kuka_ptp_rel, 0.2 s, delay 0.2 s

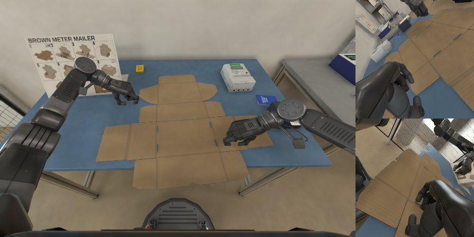R joints 48 69 -59 111 114 -64 -69, 342 -222 903, -1 14 -99, -9 99 14, 18, tips 17 24 106, 17 70 108, 6 44 74, -10 40 66, -21 39 59. L joints 60 35 -40 60 96 -90 -75, 544 227 927, 0 -14 -99, 0 99 -14, 18, tips 17 -24 107, 17 -70 108, 6 -44 74, -10 -40 66, -21 -39 60. Torso joints 316. Base. Head 0 50. Camera 81 -1 1401, 62 0 -78, 0 -100 0

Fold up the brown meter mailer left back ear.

R: PTP_REL {A1 -1.98, A2 0.14, A3 -0.43, A4 -1.45, A5 0.19, A6 0.98, A7 -2.93}
R: GRIP(18.4)
L: PTP_REL {A1 0.11, A2 -0.12, A3 -0.04, A4 -0.22, A5 -0.04, A6 -0.02, A7 -0.06}
L: GRIP(17.7)
